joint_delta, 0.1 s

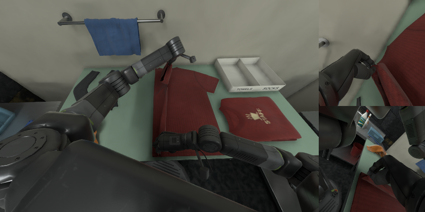R joints 52 35 -87 131 71 -40 -20, 171 62 67, -13 33 -94, -25 90 35, 0, tips 14 50 120, 22 50 124, 3 56 125, -13 49 121, -28 51 109. L joints 68 19 -56 73 16 -83 37, 670 179 157, 12 33 -94, -99 -5 -15, 0, tips 17 -47 121, 21 -59 126, 4 -55 125, -12 -51 122, -28 -53 109. Torso joints 299. Base. Head 20 54. Camera 78 25 577, 52 20 -83, 34 -94 -1

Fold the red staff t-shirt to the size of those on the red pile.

R501524490490552530435500t504516491i498488495m501492496r500500500l500500500 L499455479446464524519500t501482491i499518493m500508496r500500500l500500500 B500500500
